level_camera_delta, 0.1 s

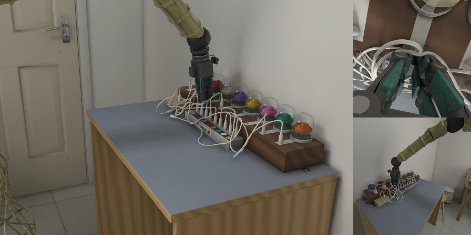R 118 497 1552, 15 99 7, 43 0 -90, 11. Base. Camera 591, 1 35 94, 100 -1 0

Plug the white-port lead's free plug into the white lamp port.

R499498500500500500510 B500500500
